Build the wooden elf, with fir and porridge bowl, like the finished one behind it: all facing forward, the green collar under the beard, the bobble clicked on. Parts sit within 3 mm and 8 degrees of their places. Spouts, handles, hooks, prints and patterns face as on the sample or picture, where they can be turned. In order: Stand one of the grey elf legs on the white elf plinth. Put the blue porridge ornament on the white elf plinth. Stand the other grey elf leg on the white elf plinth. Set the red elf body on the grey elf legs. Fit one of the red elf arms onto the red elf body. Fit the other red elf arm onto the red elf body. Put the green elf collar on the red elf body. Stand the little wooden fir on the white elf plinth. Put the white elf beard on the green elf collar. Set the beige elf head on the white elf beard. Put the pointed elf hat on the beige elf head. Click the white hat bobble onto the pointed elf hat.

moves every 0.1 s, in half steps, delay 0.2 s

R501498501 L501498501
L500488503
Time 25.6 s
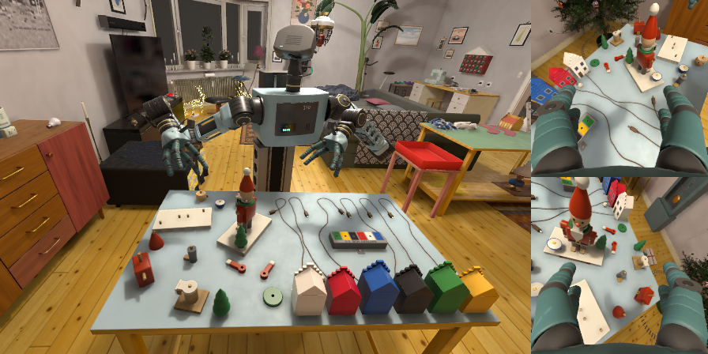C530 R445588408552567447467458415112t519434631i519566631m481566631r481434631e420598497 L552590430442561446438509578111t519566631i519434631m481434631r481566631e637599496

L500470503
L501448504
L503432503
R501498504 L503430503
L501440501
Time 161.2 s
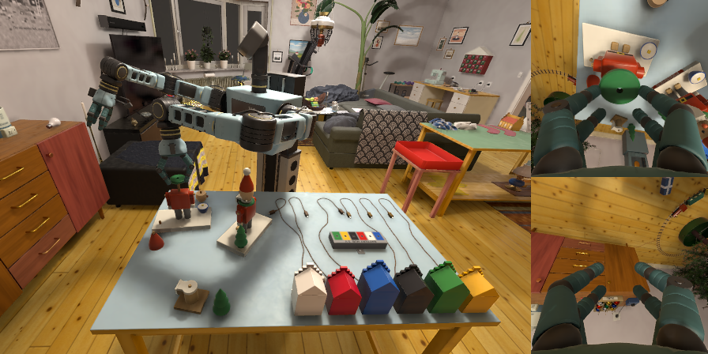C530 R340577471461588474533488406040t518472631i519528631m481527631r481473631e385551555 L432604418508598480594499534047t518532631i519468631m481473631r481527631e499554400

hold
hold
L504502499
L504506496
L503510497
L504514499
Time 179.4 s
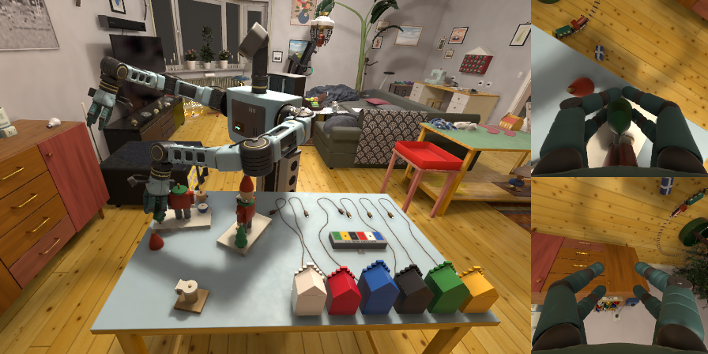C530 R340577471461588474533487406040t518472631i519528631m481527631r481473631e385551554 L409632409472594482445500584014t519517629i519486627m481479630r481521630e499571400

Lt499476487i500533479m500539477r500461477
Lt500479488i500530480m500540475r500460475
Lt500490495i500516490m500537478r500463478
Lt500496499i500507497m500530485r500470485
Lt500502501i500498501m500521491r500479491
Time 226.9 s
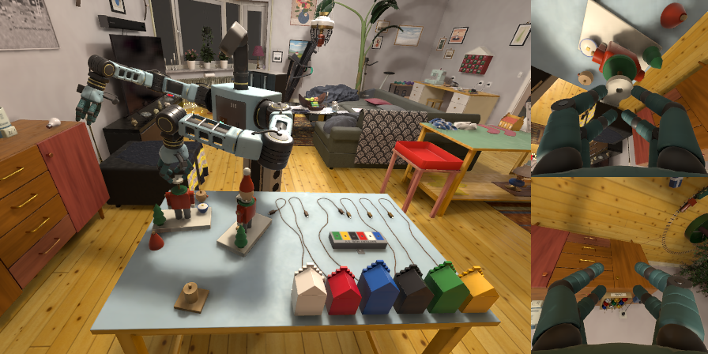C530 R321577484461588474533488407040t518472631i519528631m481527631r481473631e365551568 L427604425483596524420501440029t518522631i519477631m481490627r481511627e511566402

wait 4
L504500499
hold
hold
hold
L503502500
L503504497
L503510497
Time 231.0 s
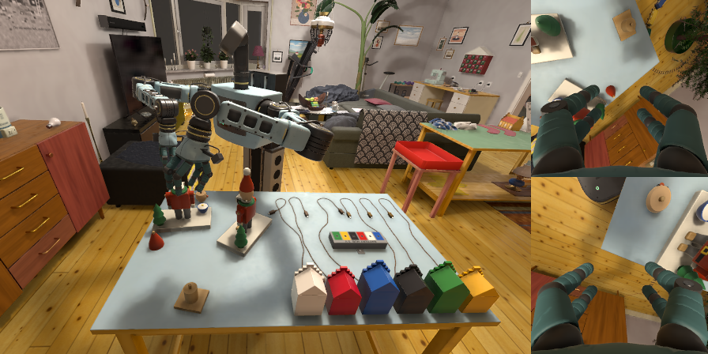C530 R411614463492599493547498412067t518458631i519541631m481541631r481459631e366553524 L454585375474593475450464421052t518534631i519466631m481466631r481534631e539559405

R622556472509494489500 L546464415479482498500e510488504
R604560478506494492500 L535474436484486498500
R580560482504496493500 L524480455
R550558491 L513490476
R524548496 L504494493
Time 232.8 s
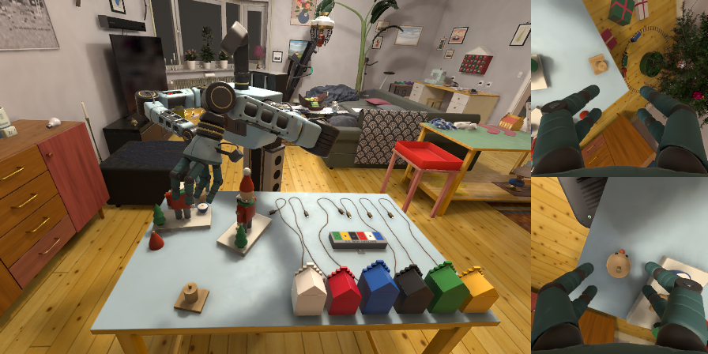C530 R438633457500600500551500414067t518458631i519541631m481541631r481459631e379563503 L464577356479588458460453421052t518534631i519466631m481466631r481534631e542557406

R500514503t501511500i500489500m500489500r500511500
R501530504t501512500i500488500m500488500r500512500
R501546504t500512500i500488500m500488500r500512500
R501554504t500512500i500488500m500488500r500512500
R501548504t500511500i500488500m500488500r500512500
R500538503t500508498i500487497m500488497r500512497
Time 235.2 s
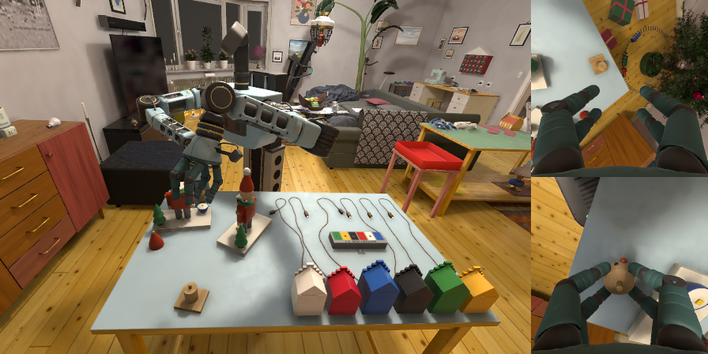C530 R438640457500600500551500414021t519482630i519519630m481519630r481481630e379566502 L464577356479588459460453421052t518534631i519466631m481466631r481534631e542557406

R500388503e496444507
R500390503e500442506
R500400503
R500416503
R500438503t499515495m501476490r501525489
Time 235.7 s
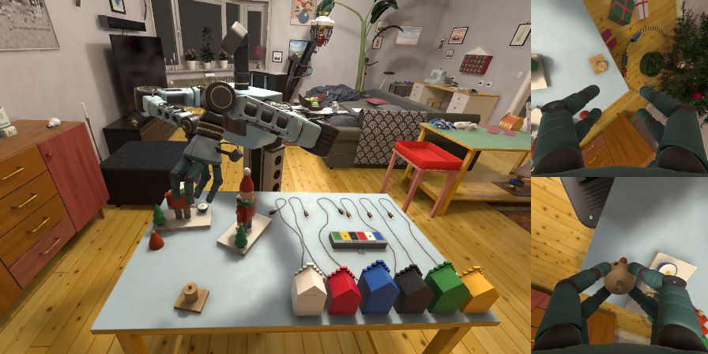C530 R438619457500600500551500414021t519482630i519519630m481519630r481481630e378555504 L464577356479588458460453421052t518534631i519466631m481466631r481534631e542557406

R500456503
R500476503
R500488503i501476490m501476490r501525489
Rt499514495i501477491m501477491r501524490
Ri501478491m501477491r501523491
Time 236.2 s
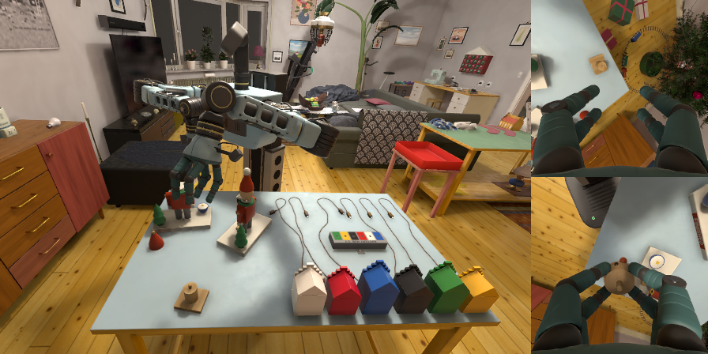C530 R438608457500600500551500414021t519482630i519519630m481519630r481481630e378551505 L464577356479588458460453421052t518534631i519466631m481466631r481534631e542557406

Rt499513495i501478491m501478491r501522491
Rt499512495i501479491m501479491r501521491
Rt499511496i501480492m501480492r501520492 B500502503
Ri501480492m501480492r501520492 B499507513
Ri501480492m501480492r501520492 B498514528
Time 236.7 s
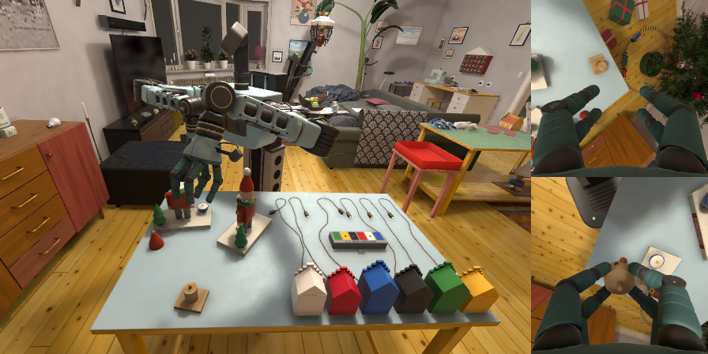C530 R438607457500600500551500414022t519482630i519519630m481519630r481481630e379551504 L464577356479588458460453421052t518534631i519466631m481466631r481534631e542557406

Ri501480492m501480492r501520492 B497521543
B496527556
B494532565
B494535571
B493536574
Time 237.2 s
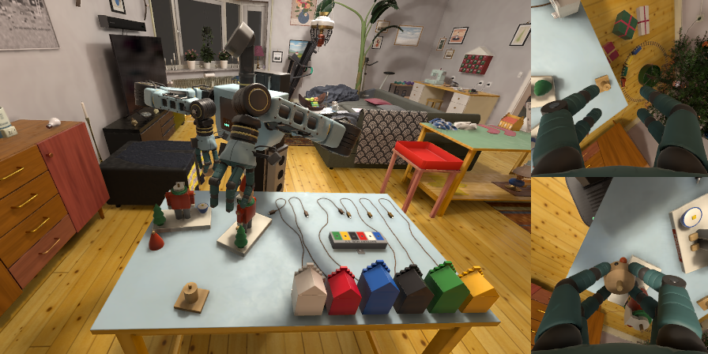C530 R456607446500600500563500422022t519482630i519519630m481519630r481481630e393551481 L496577350485588456471453416052t518534631i519466631m481466631r481534631e571557411

B493536574
B494534570
B495531563
B496526553
B497519540
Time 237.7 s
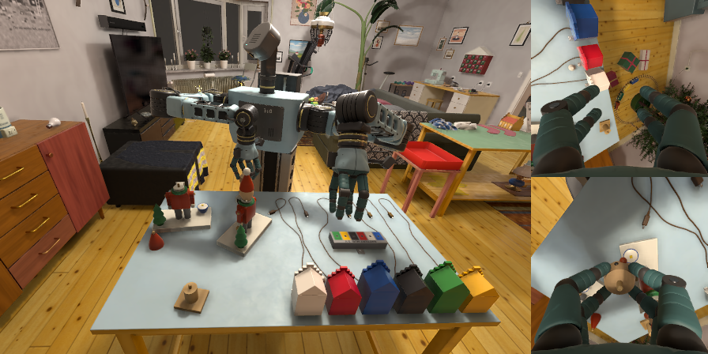C530 R495607432500600500581500441022t519482630i519519630m481519630r481481630e423551450 L559577350496588453494453412052t518534631i519466631m481466631r481534631e613557428

B498512525
B499505511
Ri501480492m501480492r501520492
Ri501480492m501480492r501520492
Ri501480492m501480492r501520492
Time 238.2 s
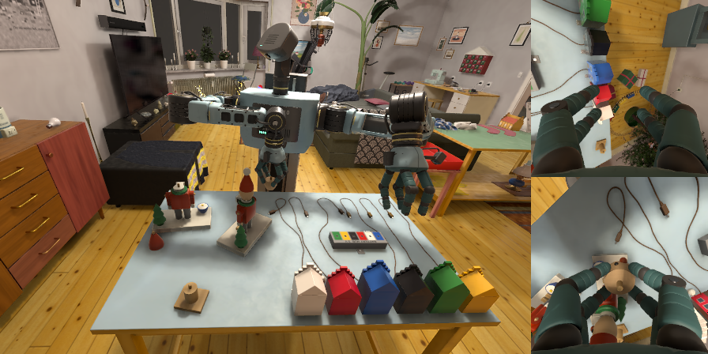C530 R511607430500600500587500450022t519482630i519519630m481519630r481481630e434551442 L583577355502588453504453412052t518534631i519466631m481466631r481534631e625557436

Ri501480492m501480492r501520492
Ri501480492m501480492r501520492
Ri501480492m501480492r501520492
Ri501480492m501480492r501520492
Ri501480492m501480492r501520492
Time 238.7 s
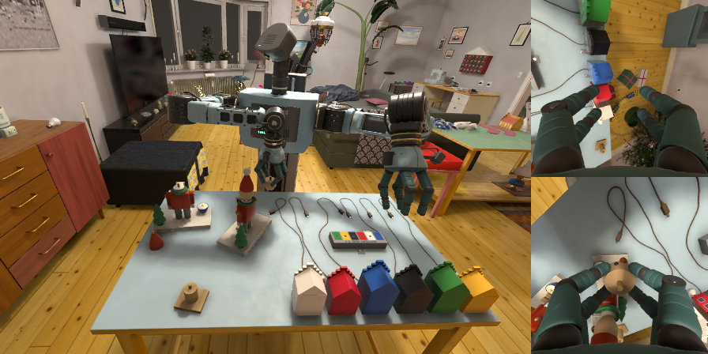C530 R510607430500600500587500450022t519482630i519519630m481519630r481481630e435551442 L582577354502588453504453412052t518534631i519466631m481466631r481534631e625557436

Ri502480492m501480492r501520492
Ri502480492m502480492r502520492
Ri502480492m502480492r502520492
Ri502480492m502480492r502520492
R493492501i502480492m502480492r502520492
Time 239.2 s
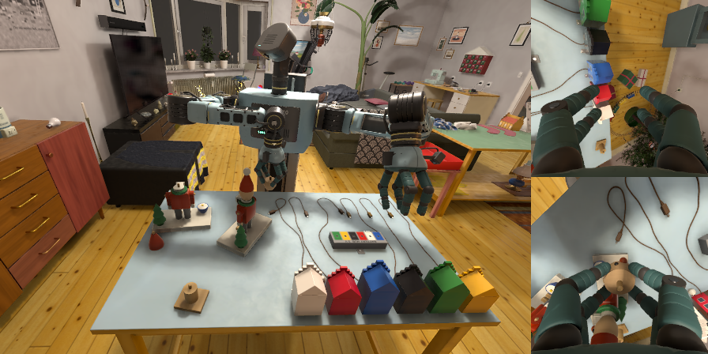C530 R510607430500600500587500450022t519482630i519519630m481519630r481481630e435551442 L582577354502588453504453412052t518534631i519466631m481466631r481534631e625557436

R484482501500498500500i502480492m502480492r502520492
R460474499500492500500i502480492m502480492r502520492
R429472496500482500500i502480492m502480492r502520492
R400474493500472500500i502480492m502480492r502520492
R381478492500464500500i502480492m502480492r502520492
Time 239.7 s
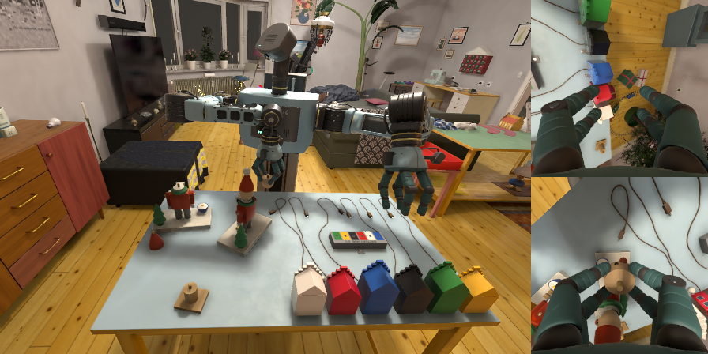C530 R505604429500600500589500454022t519482630i519519630m481519630r481481630e430550444 L582577354502588453504453412052t518534631i519466631m481466631r481534631e625557436

R374480490500458500500i502480492m502480492r502520492
R374482490500456500500i502480492m502480492r502520492e408510571
R379484492499454501500i502480492m502480492r502520492e421506573
R381484492500454503500i502480492m502480492r502520492
R381486492500454503500i502480492m502480492r502520492
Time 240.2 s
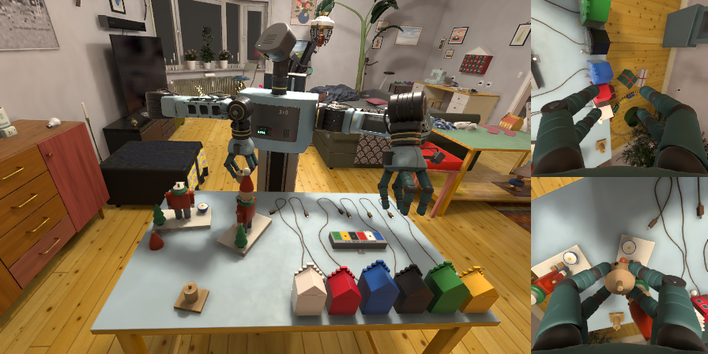C530 R479600426501600500598499482022t519482630i519519630m481519630r481481630e409552458 L582577354502588453504453412052t518534631i519466631m481466631r481534631e625557436

R380486490501454501500i502480492m502480491r502520492
R379486492500454500500i502480492m502480491r502520492
R376484492500454500500i502480492m502480491r502520492
R374486490499456501500i502480492m502480492r502520492
R374488490500458503500i502480492m502479492r502520492e472506563
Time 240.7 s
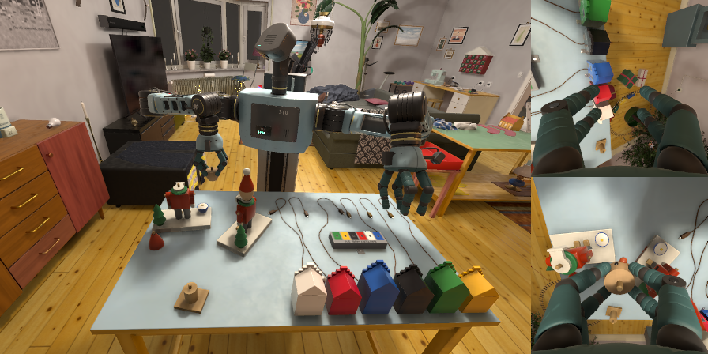C530 R454597424502600500599498515022t519482630i519519630m481519630r481481630e397555474 L582577354502588453504453412052t518534631i519466631m481466631r481534631e625557436

R386496490500466503500i502480491m502479491r502521491e479502553
R403506494500474503500i502480491m502479491r502521491
R432518496500482503500i502480492m502479492r502520492
R460526499i502480492m502479491r502521491
R483524500i502480492m502479491r502521491
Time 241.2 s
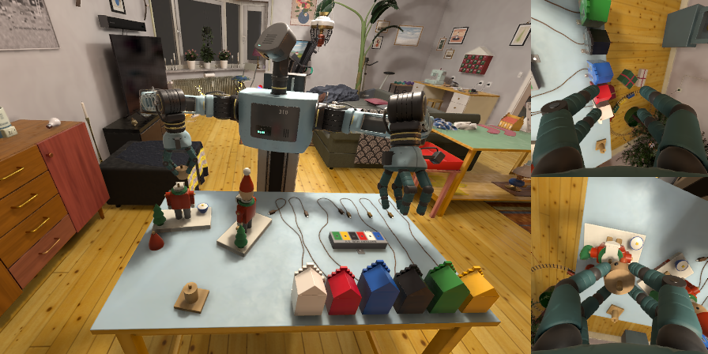C530 R432597422501600500592499538022t519482630i519519630m481519630r481481630e392557485 L582577355502588453504453412052t518534631i519466631m481466631r481534631e625557436

R496516501500500500500i502480492m502479491r502521491
Ri502480491m502479491r502521491
Ri502480491m502479491r502521491
Ri502480492m502479491r502521491
Ri502479492m502479491r502521491
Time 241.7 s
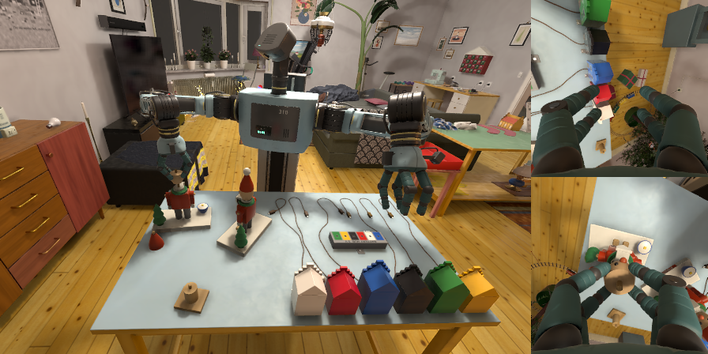C530 R430600421501600500592499540022t519482630i519519630m481519630r481481630e391558487 L582577355502588453504453412052t518534631i519466631m481466631r481534631e625557436

Ri502479492m502479491r502521491
Ri502479491m502479491r502521491
R501498501i502479491m502479491r502521491
Ri502480491m502479491r502521491
Ri502480491m502479491r502521491
Ri502480491m502479491r502521491
Ri502480492m502479491r502521491
Ri502479492m502479491r502521491
Ri502479492m502479491r502521491
R501500501t499515494i502475488m502474488r502526488
R501502501499500501500t499524488i502462477m502462476r502538477
R503508500t499527486i502459473m502458472r502541473
R503512503i502459473m502459472r502541472
R503518503i502459473m502459472r502541472
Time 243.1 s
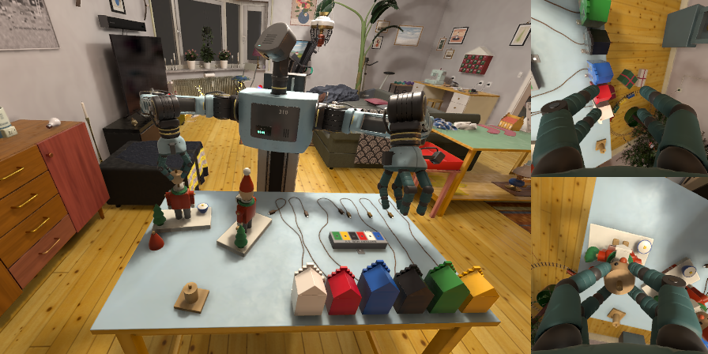C530 R430600421500600500592500540020t519482629i519518630m481518630r481482630e392558486 L582577354502588453504453412052t518534631i519466631m481466631r481534631e625557436

R500522503i502459473m502459472r502541472
R500526503i502459473m502459472r502541472
R500530503i502459473m502459472r502541472
R499532501i502459473m502459472r502541472
R499524501i502459473m502459472r502541472
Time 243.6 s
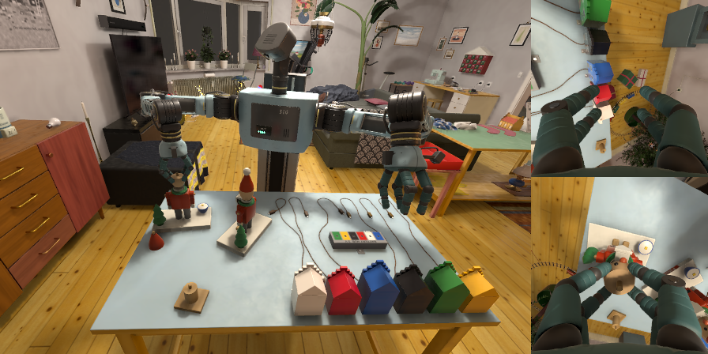C530 R430604421500600499592500540020t519483629i519518630m481518630r481482630e391559487 L582577355502588453504453412052t518534631i519466631m481466631r481534631e625557436

Rt499527486m500460473
R497508503
R497500503
R499498501
hold
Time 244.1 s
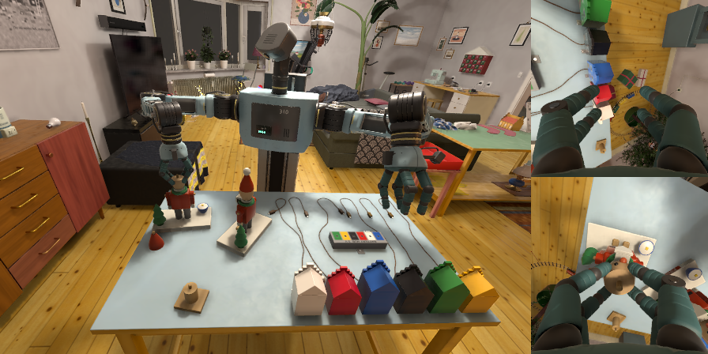C530 R430605421500600500592500540019t520483629i519518630m481518630r481482630e391560487 L582577354502588453504453412052t518534631i519466631m481466631r481534631e625557436

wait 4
R500500503t499514494i500477489m500477489r500523489
Rt500499500i500499500m500499500r500499500
Rt500498500i500502500m500502500r500498500
Rt500497500i500504500m500504500r500497500
Rt499490500i500511500m500511500r500490500
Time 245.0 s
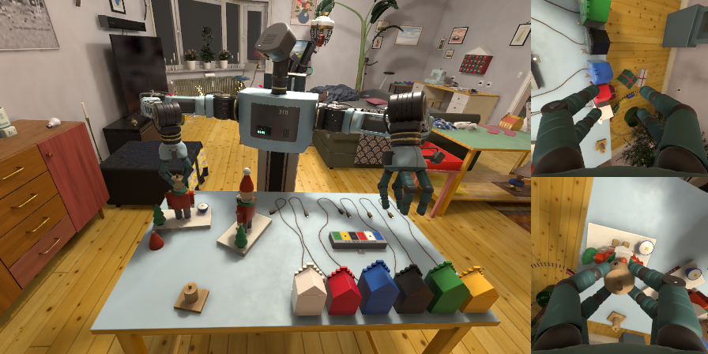C530 R430605421500600500592500540025t520480630i519521630m481520630r481479630e391560487 L582577355502588453504453412052t518534631i519466631m481466631r481534631e625557436

Rt499474501i500525500m500525500r500475500
Rm500524500
Rt500487500i500514500m500514500r500486500
Rt500498500i500504500m500504500r500496500
hold
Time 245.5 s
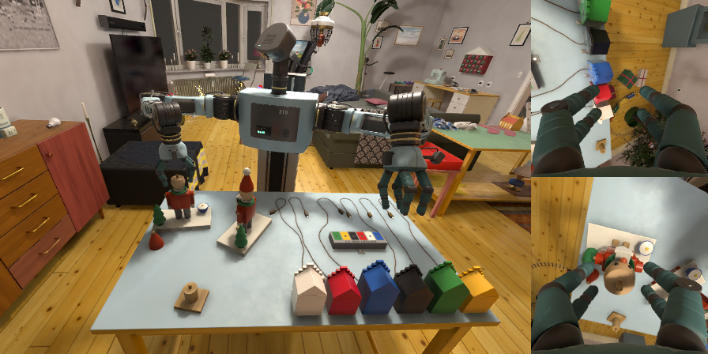C530 R430605421500600500592500540071t519456631i519543631m481544631r481457631e391560487 L582577354502588453504453412052t518534631i519466631m481466631r481534631e625557436

R500488503
R500470500
R505468482500504500500
R513484447500514500500
R515516417500526500500
R512548400500538500500
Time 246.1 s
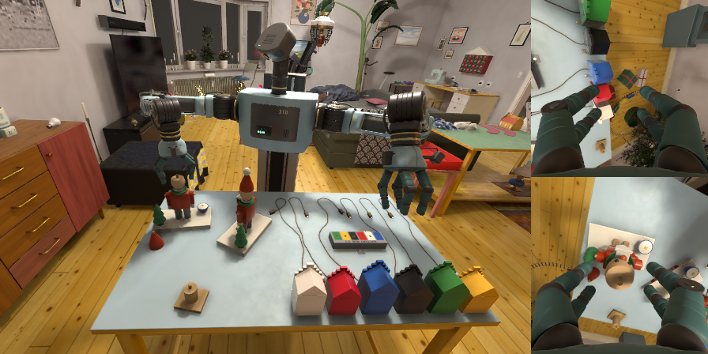C530 R430601420500600500592500539071t519457631i519543631m481543631r481456631e393559483 L582577355502588453504453412052t518534631i519466631m481466631r481534631e625557436

R497570404499544501500e534516429
R476578415499548501500e531518443
R451580428497550503500e522520459
R431582439497550500500
R425582450496544501500
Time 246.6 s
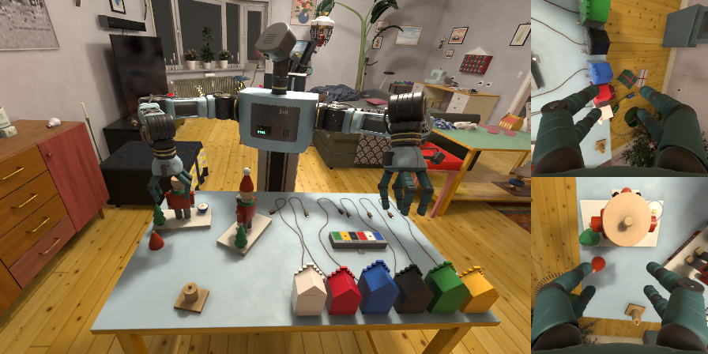C530 R430612400500600501599499511071t519457631i519543631m481543631r481456631e399562469 L582577354502588453504453412052t518534631i519466631m481466631r481534631e625557436

R433582462499536501500
R451574475499524501500
R472562488499514501500
R489542497
hold
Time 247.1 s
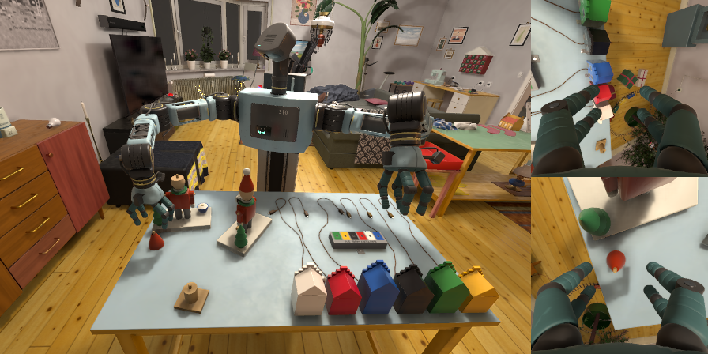C530 R417629390501600501599500484071t519457631i519543631m481543631r481456631e402568465 L582577354502588453504453412052t518534631i519466631m481466631r481534631e625557436

R499508501
hold
hold
hold
R500516503t500507500i500493500m500493500r500507500
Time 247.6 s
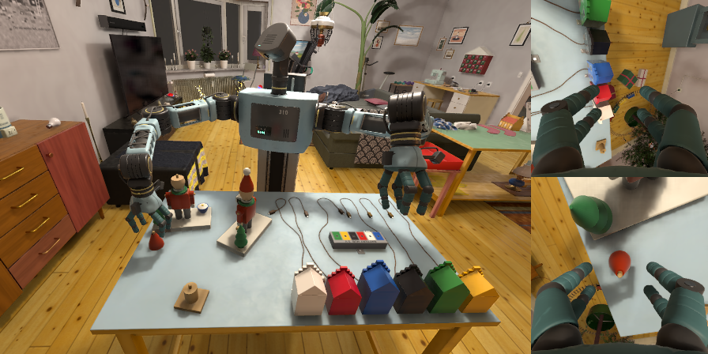C530 R416633390500600500598500482071t519457631i519543631m481543631r481456631e403569465 L582577354502588453504453412052t518534631i519466631m481466631r481534631e625557436

R500536503t500513500i500487500m500487500r500513500
R503558503t500512500i500488500m500487500r500512500
R501568501t500512500i500488500m500488500r500512500
R500562503t500512500i500488500m500488500r500512500e510522493
R500548503t500511500i500488500m500488500r500512500e509516495
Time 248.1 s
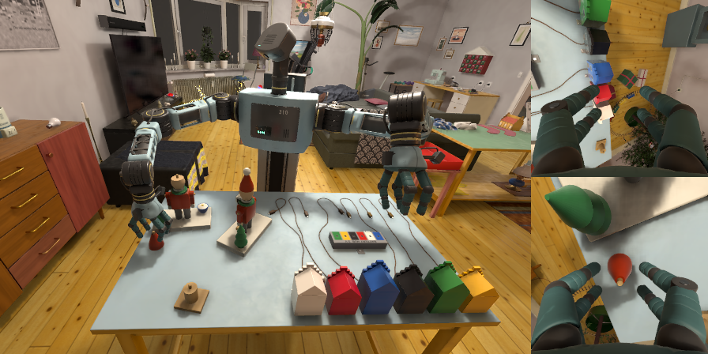C530 R417642390500600501598500482045t519470631i519531631m481531631r481469631e404572464 L582577354502588453504453412052t518534631i519466631m481466631r481534631e625557436

Rt500504499i500493499m500493499r500507499e506506494
R500512503t500514495i500478492m500478492r500522492
Rt500521491i500469485m500468485r500531485
hold
Rt499518493i500473487m500472487r500528487
